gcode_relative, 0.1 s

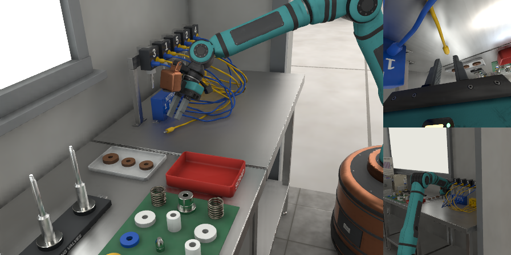R 744 661 855, 16 62 -77, -97 25 0, 27. Camera 89 1572 1349, 49 -76 -44, -85 -52 -6

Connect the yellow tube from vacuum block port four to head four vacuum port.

G91 G1 X1.3 Y3.4 Z-10.4 A0.0 B0.0 C-0.3 S27.0
